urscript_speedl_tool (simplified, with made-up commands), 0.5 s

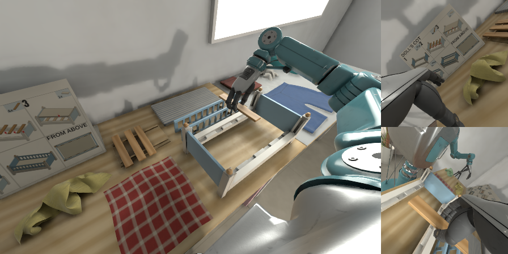R 177 350 451, 0 100 0, -82 0 -57, 25, tips 16 26 124, 22 65 125, 5 65 125. L -474 383 47, 0 100 0, 58 0 -81, 96, tips 15 12 123, 21 -106 124, 4 -106 125. Base. Head -35 46. Camera 1303, 0 72 70, 100 0 0

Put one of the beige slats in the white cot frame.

right: speedl(in_tool([0.100, -0.091, 0.044, 0.00, 0.00, 0.00]), a=5)
right: rq_move(229)
right: set_thumb([0.000, 0.000, 0.000])
right: set_index([0.000, 0.000, 0.000])
right: set_middle([0.000, 0.000, 0.000])
left: speedl(in_tool([0.000, 0.000, 0.000, 0.00, 0.00, 0.00]), a=5)
left: rq_move(0)
left: set_thumb([0.000, 0.000, 0.000])
left: set_index([0.000, 0.000, 0.000])
left: set_middle([0.000, 0.000, 0.000])
set_base([0.000, 0.000, 0.000])
set_head([0.00, 0.00])
